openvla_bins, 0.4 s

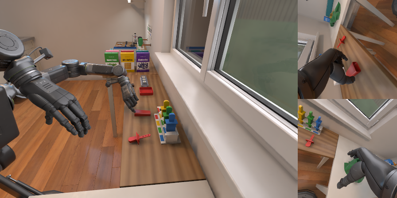R -227 70 434, -2 87 49, 98 12 -17, 96, tips 15 -12 123, 21 106 124, 4 106 125, -13 107 122, -28 104 102. L -85 47 907, 48 76 44, -3 -49 87, 41, tips 15 -8 125, 15 -85 125, 6 -44 74, -10 -40 66, -22 -39 60. Camera 539, 2 -87 -49

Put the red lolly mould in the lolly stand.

128 128 128 128 128 128 255 128 128 128 128 128 128 128 128 128 128 128 128 128 128 128 133 147 138 128 128 128 99 128 126 128 128 131 128 128 128 128 128 128 128 128 128 128
